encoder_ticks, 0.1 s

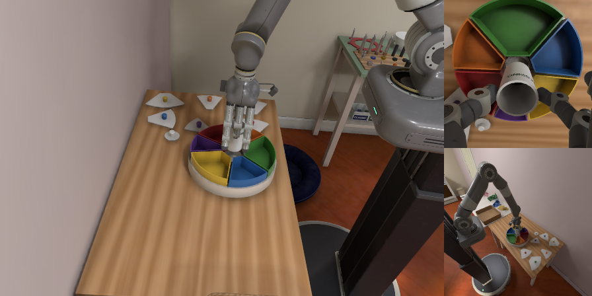R joints 7 37 2 123 -9 23 -101, 500 -38 176, 1 0 -100, -5 100 0, 52, tips 0 -39 176, 30 100 174, 0 36 178, -30 105 172. Torso joints 916. Camera 493 829 812, 4 -76 -65, -99 -13 9
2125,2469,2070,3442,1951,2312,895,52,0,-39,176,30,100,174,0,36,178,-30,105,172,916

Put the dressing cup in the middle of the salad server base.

2125,2477,2070,3439,1951,2308,897,37,0,-34,175,30,100,174,0,29,177,-30,111,167,916
